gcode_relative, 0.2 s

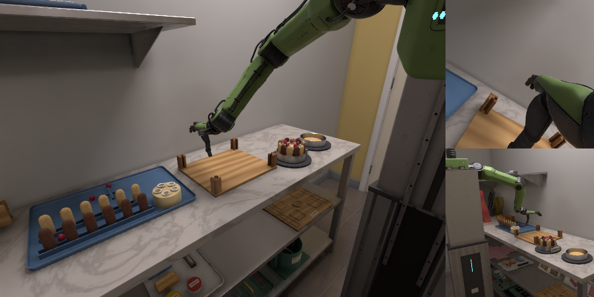R 171 -706 961, -2 -37 -93, -2 -93 37, 96, tips 15 -36 106, 21 129 107, 4 130 108, -12 131 104. Base. Camera 588 101 1323, -51 -77 -39, -83 56 -3

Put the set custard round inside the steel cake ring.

M100 (base) 0.0 0.0 3.8
